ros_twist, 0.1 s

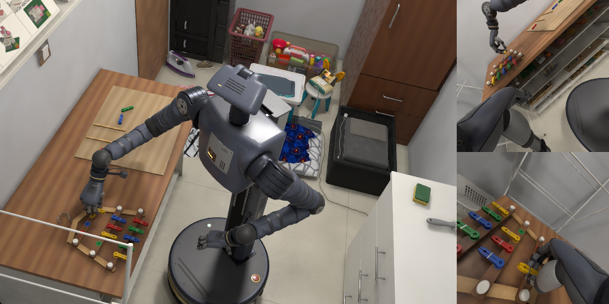R 494 -264 68, -1 1 -100, 84 54 0, 10, tips 14 32 124, 21 57 124, 4 58 125, -11 47 116, -21 39 60. L 199 137 35, 0 0 -100, -50 86 0, 96, tips 15 12 123, 21 -106 124, 4 -106 125, -13 -107 122, -28 -104 102. Base. Camera 870 747 1622, -49 -46 -74, -77 63 11

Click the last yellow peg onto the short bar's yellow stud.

right_twist: {linear: {x: 0.011, y: 0.015, z: -0.052}, angular: {x: 0.00, y: 0.00, z: 0.00}}
right_gripper: {position: 0.000}
right_thumb: {thumb_x: 0.000, thumb_y: 0.000, thumb_z: 0.000}
right_index: {index_x: 0.000, index_y: 0.000, index_z: 0.000}
right_middle: {middle_x: 0.000, middle_y: 0.000, middle_z: 0.000}
right_ring: {ring_x: 0.000, ring_y: 0.000, ring_z: 0.000}
right_little: {little_x: 0.000, little_y: 0.000, little_z: 0.000}
left_twist: {linear: {x: 0.000, y: 0.000, z: 0.000}, angular: {x: 0.00, y: 0.00, z: 0.00}}
left_gripper: {position: 0.096}
left_thumb: {thumb_x: 0.000, thumb_y: 0.000, thumb_z: 0.000}
left_index: {index_x: 0.000, index_y: 0.000, index_z: 0.000}
left_middle: {middle_x: 0.000, middle_y: 0.000, middle_z: 0.000}
left_ring: {ring_x: 0.000, ring_y: 0.000, ring_z: 0.000}
left_little: {little_x: 0.000, little_y: 0.000, little_z: 0.000}
cmd_vel: {linear: {x: 0.000, y: 0.000}, angular: {z: 0.00}}
